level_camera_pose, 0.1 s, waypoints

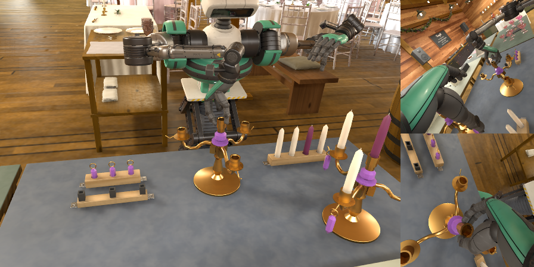R 86 469 934, 29 92 -27, -68 40 61, 28, tips 16 25 124, 24 67 125, 6 69 125, -10 41 62, -21 40 56. L 431 323 1129, -37 87 -34, 63 50 59, 96, tips 15 12 123, 21 -106 124, 4 -106 125, -13 -107 122, -28 -104 102. Base. Camera 716, 2 49 87, 100 -4 0
R522617483529592473432540561028t500500500i500500500m500500500r500500500l500500500 L608581532463587466563550559096t500500500i500500500m500500500r500500500l500500500 B500500500

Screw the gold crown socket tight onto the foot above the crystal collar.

R522618484522591466452540578013t501516496i499492498m500490497r500500499l501501499 L608581532463587466563550560096
